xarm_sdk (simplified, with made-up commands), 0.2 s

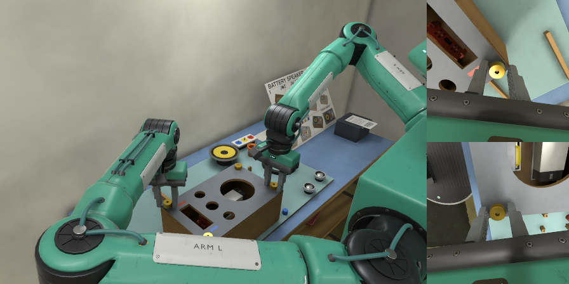R 413 -5 144, 0 0 -100, 100 8 0, 31. L 563 262 145, 0 0 -100, 74 67 0, 31. Base. Camera 15 618 716, 62 -59 -51, -69 -72 0
right.set_servo_cartesian([412.7, -5.4, 144.3, 179.7, 0.0, 94.5])
right.set_gripper_position(239)
left.set_servo_cartesian([562.7, 262.3, 144.9, -179.8, 0.1, 132.2])
left.set_gripper_position(242)
base.move(0.0, 0.0, 0.0)

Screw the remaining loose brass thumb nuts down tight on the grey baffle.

right.set_servo_cartesian([412.5, -5.8, 144.0, 179.8, 0.0, 119.4])
left.set_servo_cartesian([562.6, 262.1, 144.7, -179.8, 0.0, 158.8])
base.move(0.1, 0.0, 0.0)
